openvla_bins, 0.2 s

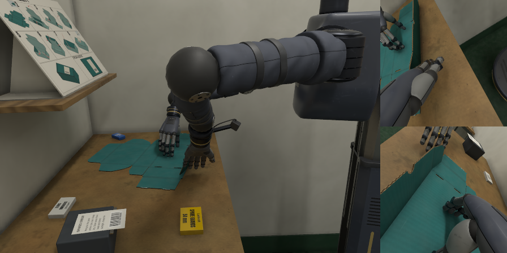R -67 95 1231, 2 96 30, -24 29 -93, 89, tips 15 -5 124, 21 99 125, 4 99 125, -12 100 122, -28 98 106. L 47 166 928, 7 100 6, 13 5 -99, 29, tips 55 -104 74, 27 -144 97, 5 -153 102, -18 -145 98, -39 -123 85. Base. Camera 487, -4 -95 -31

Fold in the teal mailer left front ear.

128 128 128 128 128 128 198 128 128 128 128 128 128 128 128 128 128 128 128 128 128 128 109 120 130 128 133 130 78 128 128 128 128 128 128 128 128 128 128 128 128 128 129 129 128 128 128
